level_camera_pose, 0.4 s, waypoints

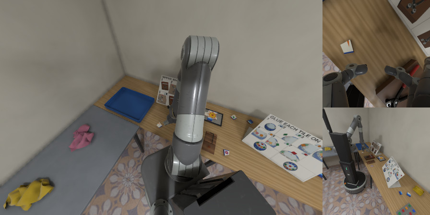R 99 827 482, 1 96 28, 91 -12 40, 42, tips 0 -34 158, 30 125 157, 0 31 160, -30 125 157. Base. Head -25 53. Camera 922, 0 79 61, 100 0 0
R525707370501596528591488540042t500500500i500500500m500500500r500500500 B500500500 E500500

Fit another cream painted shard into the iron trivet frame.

R499713366492596527573487567042i500501500 E501500
